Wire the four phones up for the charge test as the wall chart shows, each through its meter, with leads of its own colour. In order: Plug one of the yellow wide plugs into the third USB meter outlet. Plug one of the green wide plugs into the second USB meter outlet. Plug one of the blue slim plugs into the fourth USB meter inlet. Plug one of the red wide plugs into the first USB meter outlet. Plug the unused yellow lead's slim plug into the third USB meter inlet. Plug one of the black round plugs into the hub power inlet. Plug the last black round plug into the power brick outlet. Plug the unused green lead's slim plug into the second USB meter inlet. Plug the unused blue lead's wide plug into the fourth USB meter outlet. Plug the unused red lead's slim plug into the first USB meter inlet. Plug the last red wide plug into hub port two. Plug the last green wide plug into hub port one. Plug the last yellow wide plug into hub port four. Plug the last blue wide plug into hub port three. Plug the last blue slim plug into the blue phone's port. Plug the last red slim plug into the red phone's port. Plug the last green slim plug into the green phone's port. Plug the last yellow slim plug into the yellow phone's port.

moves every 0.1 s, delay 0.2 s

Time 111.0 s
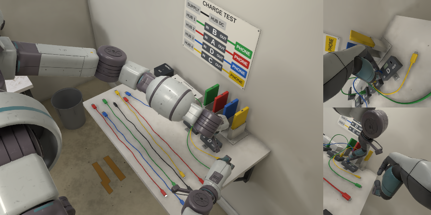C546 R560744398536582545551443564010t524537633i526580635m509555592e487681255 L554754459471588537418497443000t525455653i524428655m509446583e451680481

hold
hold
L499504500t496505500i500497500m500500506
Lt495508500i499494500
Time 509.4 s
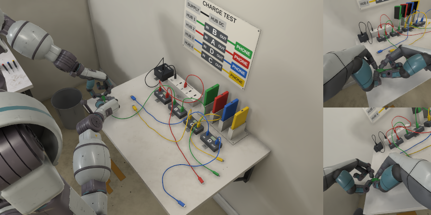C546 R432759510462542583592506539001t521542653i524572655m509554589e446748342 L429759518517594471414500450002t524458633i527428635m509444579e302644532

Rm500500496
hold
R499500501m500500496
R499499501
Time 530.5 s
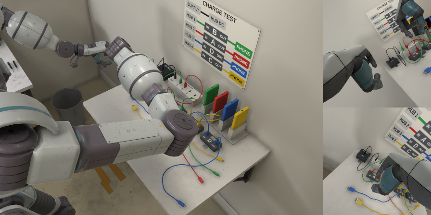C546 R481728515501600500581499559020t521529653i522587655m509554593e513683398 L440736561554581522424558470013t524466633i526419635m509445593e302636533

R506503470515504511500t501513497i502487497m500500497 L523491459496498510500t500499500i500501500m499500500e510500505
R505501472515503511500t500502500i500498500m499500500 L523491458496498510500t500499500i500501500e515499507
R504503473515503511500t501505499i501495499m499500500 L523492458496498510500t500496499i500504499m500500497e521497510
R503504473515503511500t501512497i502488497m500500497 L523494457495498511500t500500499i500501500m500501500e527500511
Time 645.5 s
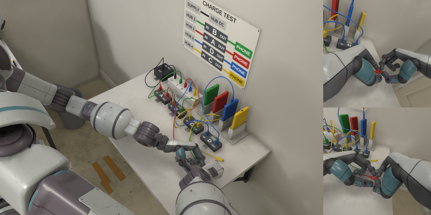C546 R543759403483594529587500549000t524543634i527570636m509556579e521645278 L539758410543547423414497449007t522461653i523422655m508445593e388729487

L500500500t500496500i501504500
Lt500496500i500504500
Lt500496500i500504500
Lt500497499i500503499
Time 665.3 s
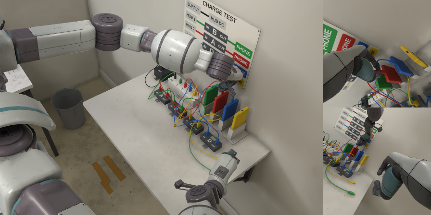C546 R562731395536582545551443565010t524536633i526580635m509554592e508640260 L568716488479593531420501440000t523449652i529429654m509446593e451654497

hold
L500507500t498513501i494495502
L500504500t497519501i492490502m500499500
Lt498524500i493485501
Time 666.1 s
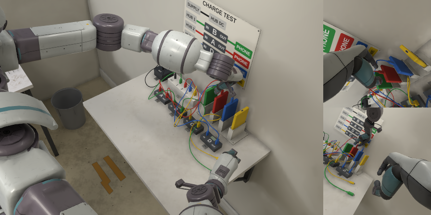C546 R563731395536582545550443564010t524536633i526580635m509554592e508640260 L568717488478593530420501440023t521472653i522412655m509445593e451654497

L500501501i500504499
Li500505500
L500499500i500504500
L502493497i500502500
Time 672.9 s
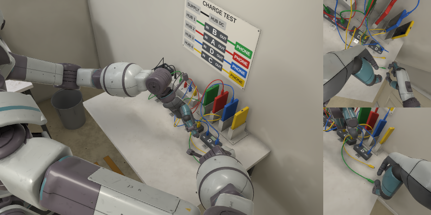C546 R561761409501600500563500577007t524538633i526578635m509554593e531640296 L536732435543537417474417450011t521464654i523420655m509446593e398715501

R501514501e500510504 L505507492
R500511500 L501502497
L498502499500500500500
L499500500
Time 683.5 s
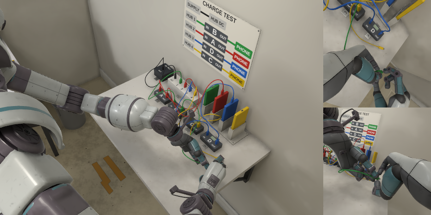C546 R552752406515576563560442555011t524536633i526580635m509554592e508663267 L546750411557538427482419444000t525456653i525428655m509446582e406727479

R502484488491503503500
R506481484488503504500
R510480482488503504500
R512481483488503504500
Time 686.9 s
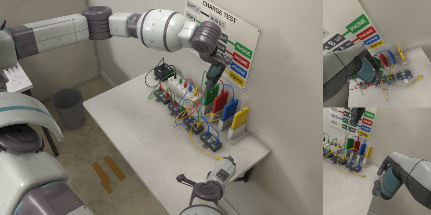C546 R556742396513590543569461561011t524536633i526580635m509554593e507647260 L552697477479597490437479425000t525455653i525428655m509446582e442648509

R465482489500498491500 L515503541515512505500e506487496
R475481501501498488500 L513511533515513504500e505498495
R491485515501497487500 L509523523515513504500e503509495
R509493529500497489500 L505538511513512504500e502517494
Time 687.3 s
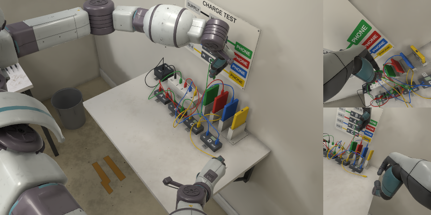C546 R547736392520588543564455562011t524536633i526580635m509554593e503643255 L558697493472595512427487433000t525455653i525428655m509446582e444643508

R523498533500498491500 L503543502511509503500e502517494
R524500530500499493500 L501537498507506501500
R517501521500499494500 L500527498
R509498511 L499512499
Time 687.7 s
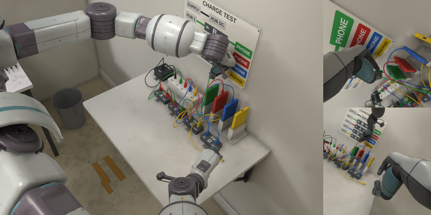C546 R549732401532584544554445564011t524536633i526580635m509554593e506647260 L560709501470589534417493444000t525455653i525428655m509446582e445648505

hold
hold
hold
hold
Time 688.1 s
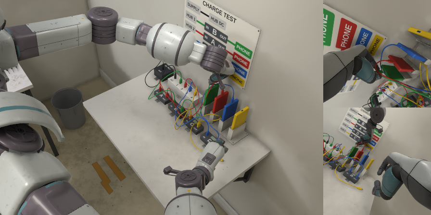C546 R554731407536582544551443565011t524536633i526580635m509554593e509651264 L560716500471588537416495446000t525455653i525428655m509446582e445651504

hold
hold
hold
hold
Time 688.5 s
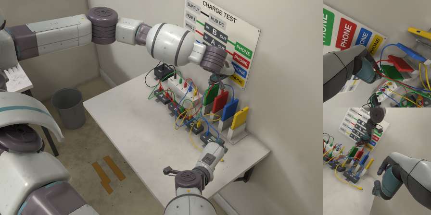C546 R554732407536582544551443564011t524536633i526580635m509554593e509651264 L560716500471588537416495446000t525455653i525428655m509446582e445652504

hold
hold
L500502502499497499500
L501503503499495498500
L501503502
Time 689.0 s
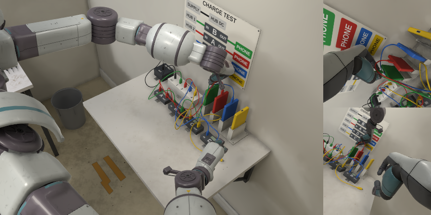C546 R554732407536582544551443564011t524536633i526580635m509554593e509651264 L560716500471588537416495446000t525455653i525428655m509446582e445652504

L501503500
L499503499
L498503499
L498502499
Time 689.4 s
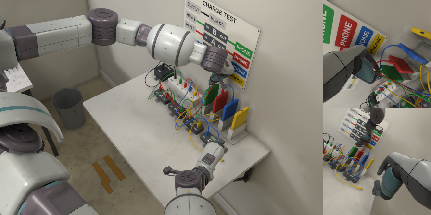C546 R554732407536582544551443564011t524536633i526580635m509554593e509651264 L560717501471589534418496442000t525455653i525428655m509446582e446653504

L498501498
L497501498
hold
L498501499500503500500
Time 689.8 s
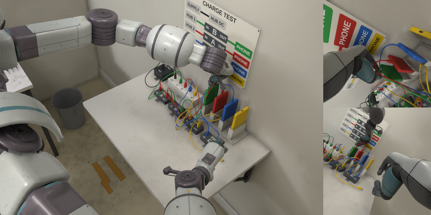C546 R554732407536582544551443564011t524536633i526580635m509554593e509651264 L560717500471589535418496442000t525455653i525428655m509446582e445653504

L499501499500505501500
L501502501499504501500
L503502502499501500500
L503502502500495500500
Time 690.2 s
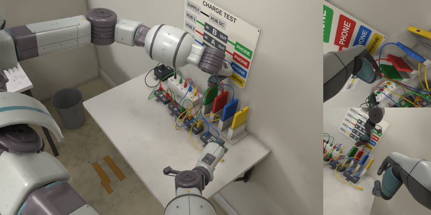C546 R554732407536582544551443564011t524536633i526580635m509554593e509651264 L559717500472589536416496446000t525455653i525428655m509446582e444653505

L503502501500490500500
L502503500500494500500
L500503500500501500500
L498503500500504500500
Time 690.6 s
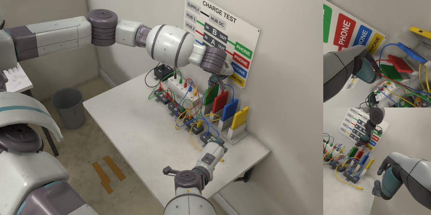C546 R553732407536582544551443564011t524536633i526580635m509554593e509651264 L560718500470589534419496441000t524455653i525428655m509446582e446654503

hold
L500502501
Le501497500
hold
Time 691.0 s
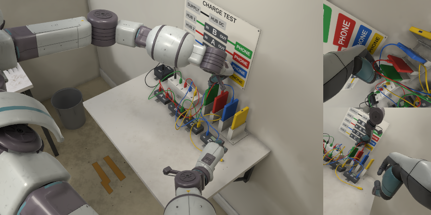C546 R553732407536582544551443564011t524536633i526580635m509554593e509651264 L559718500471590534418496442000t524455653i525428655m509446582e445654504

hold
hold
hold
L500503500500499500500
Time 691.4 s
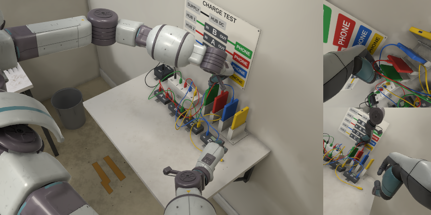C546 R554732407536582544551443564011t524536633i526580635m509554593e509651264 L560718500471589534418496442000t524455653i525428655m509446582e445653504

hold
L501503499500497500500
L501504499500496501500
L500504499500500501500
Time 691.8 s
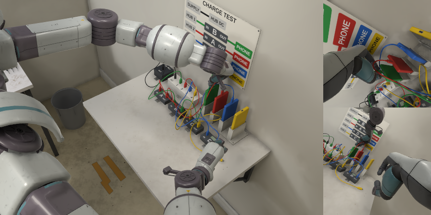C546 R553732407536582544551443564011t524536633i526580635m509554593e509651264 L560718500471590534419496442000t524455653i525428655m509446582e446653504

L499505499500504500500
L499505499500503500500
L499506500500499500500
L500507499
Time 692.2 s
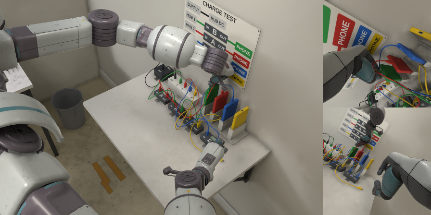C546 R554732407536582544551443564011t524536633i526580635m509554593e509651264 L560718500471589534419496442000t524455653i525428655m509446582e446653503

L500507499
hold
L499506500
hold
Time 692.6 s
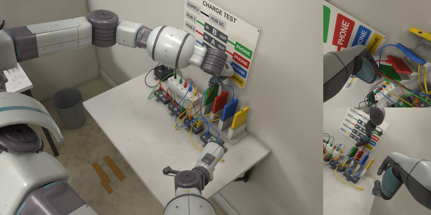C546 R553732407536582544551443564011t524536633i526580635m509554593e509651264 L560718499471589534419496441000t524455653i525428655m509446582e446654503

hold
L499506500
hold
hold
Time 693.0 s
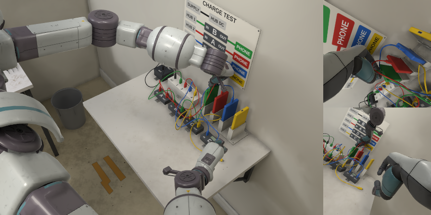C546 R553732407536582544551443564011t524536633i526580635m509554593e509651264 L560719499471589534419496441000t524455653i525428655m509446582e446654503

L499505500t497506500i499496500m500500510
L499504500t496511500i498491500m499499512
L500503500t496516500i497487499m499498513
Lt498511500i497487499m500499505
L500498500t500504500m501500500
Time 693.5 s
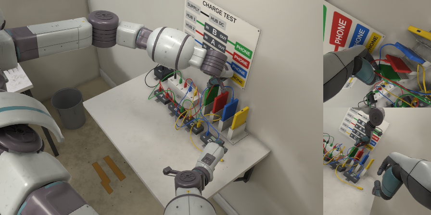C546 R554732407536582544551443564011t524536633i526580635m509554593e509651264 L560720499470589534419496441012t521465653i523419654m508445594e446654503

Lt501500500i500500501m500501497
hold
Lt501499500
Li500502500
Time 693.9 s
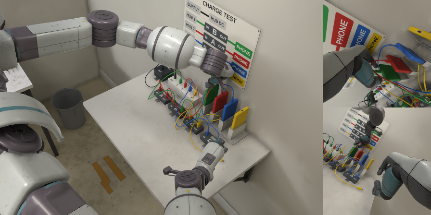C546 R554731407536582544551443564011t524536633i526580635m509554593e509651264 L560719499471589534419496441019t521469653i522413655m509446593e446654503

L501499499
L503492497
L505482493
L508470486e510483493
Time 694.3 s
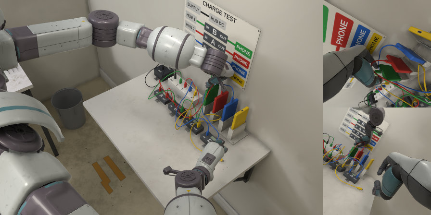C546 R554731407536582544551443564011t524536633i526580635m509554593e509651264 L560719499470589534419496441017t521468653i523415655m508446593e446654503

L507463480e511479492
L497463474497500498500e501483502
L481470470494499496500e488492516
L465483470492499493500e475503528
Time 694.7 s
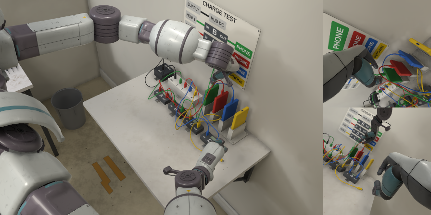C546 R554731407536582544551443564011t524536633i526580635m509554593e509651264 L563706493471590534419496441017t521468653i523415655m508446593e449648501

L455493472490499491500e466512534
L450499473488499491500e462518534
L449501472488499492500e462520530
L449501471488499492500e462521526
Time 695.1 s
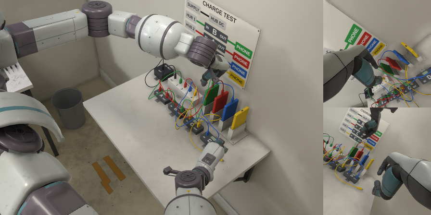C546 R554731407536582545551443564011t524536633i526580635m509554593e509651264 L549699480482596523419499441017t521468653i523415655m508446593e440648510

L451500471488499492500e463520523
L453501473489499492500e465520519
L459502477490499493500e470518515
L474501486
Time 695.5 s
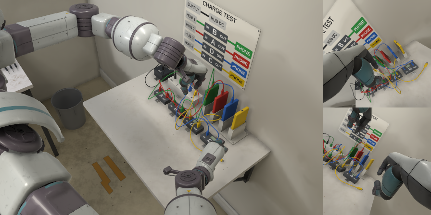C546 R554732407536582545551443564011t524536633i526580635m509554593e509651264 L529699468495600507420500440017t521468653i523415655m508446593e425656522

hold
R501501500 L500502499499500501500
hold
hold
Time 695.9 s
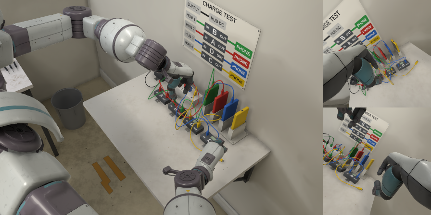C546 R554731407536582544551443564011t524536633i526580635m509554593e509651264 L521700463500600501420501440017t521468653i523415655m508446593e416661526

L499500500
hold
hold
L514498509504500503500i500503500
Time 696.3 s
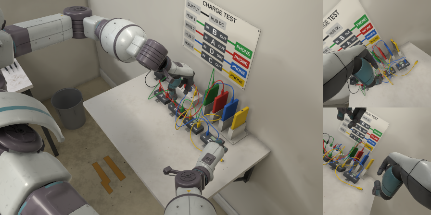C546 R554731407536582544551443564011t524536633i526580635m509554593e509651264 L521700463500600500420500440017t521468653i523415655m508446593e416661526

L528496520508500506500t500496500i501506500
L539494527511500508500i501506500e531477485
L542495529512500509500i501505500e533475483
L543493530513500509500t500497500e535474480
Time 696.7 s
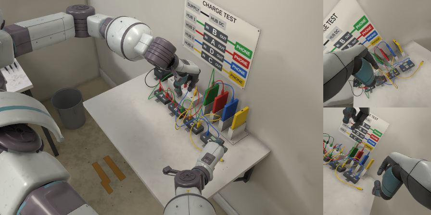C546 R554732407536582544551443564011t524536633i526580635m509554593e509651264 L530699470493599509420500440012t521465653i523420655m508446593e424656522

L542494531513500509500t500497500i500501500e534477477
L542495531511500507500t500499500i500502499e531481476
L542498531509500505500t500495499i500506498m500500498e527486477
L540503530506500503500t500499500i500499500m500499500e522493480
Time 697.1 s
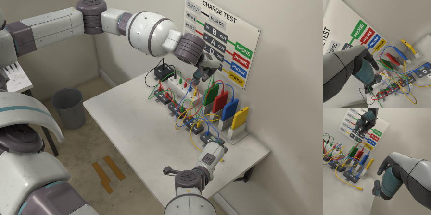C546 R554731407536582544551443564011t524536633i526580635m509554593e509651264 L546696483480595525420499440007t522463653i524423655m508446593e438646513

L536505527t500497500i500502500e517498484
L528505522t501493498i501507498m500500497e511499488
L520504516t500501501i500498501m500500501
L510502508i499495501
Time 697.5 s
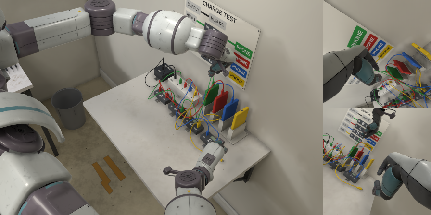C546 R554732407536582544551443564011t524536633i526580635m509554593e509651264 L560697493476592529421498439004t522460653i524426654m508445592e445644507

L503502502t499504501
hold
hold
hold
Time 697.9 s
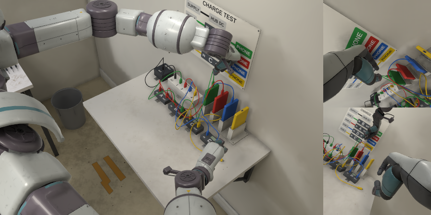C546 R554732407536582544551443564011t524536633i526580635m509554593e509651264 L563698496477593530421499439006t521461653i524423655m508445593e447644504

hold
hold
L495501508
L489503516
L484504523
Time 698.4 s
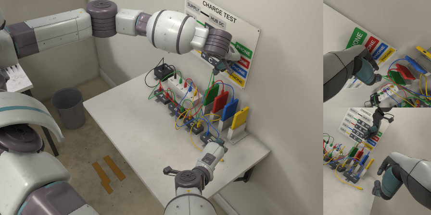C546 R554732407536582544551443564011t524536633i526580635m509554593e509651264 L563698496477593530420500440006t521461653i524423655m508445593e447644505

L484507522
L487514518
L492523510e491509507
L497529504e495511502
